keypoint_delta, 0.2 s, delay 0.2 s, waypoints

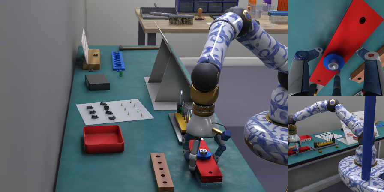R 172 605 1151, 1 100 -1, -99 1 -10, 69, tips 0 -38 147, 36 27 147, -36 26 146. Base. Camera 623, 1 34 94, 100 -2 0

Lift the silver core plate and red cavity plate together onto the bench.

R500496500554500506448501495t500473497i528516497m472516497
